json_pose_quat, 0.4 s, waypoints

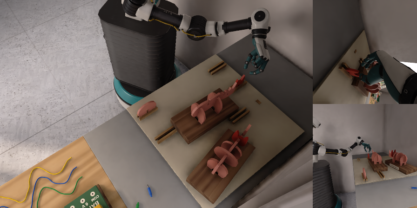R 682 -262 117, -33 -55 -77, 86 -50 0, 24, tips 15 27 124, 24 66 125, 6 66 125, -10 40 65, -21 39 60. Base. Camera 617 -1078 1008, -24 46 -85, 91 41 -3
{"arm": {"position": [0.682, -0.262, 0.117], "rotation": [0.168, 0.815, 0.468, -0.296], "gripper": 0.024, "thumb": [0.015, 0.027, 0.124], "index": [0.024, 0.066, 0.125], "middle": [0.006, 0.066, 0.125], "ring": [-0.010, 0.040, 0.065], "little": [-0.021, 0.039, 0.060]}, "base": [0.000, 0.000, 0.000]}

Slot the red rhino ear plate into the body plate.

{"arm": {"position": [0.668, -0.283, 0.063], "ring": [-0.010, 0.040, 0.066], "little": [-0.020, 0.038, 0.059]}}
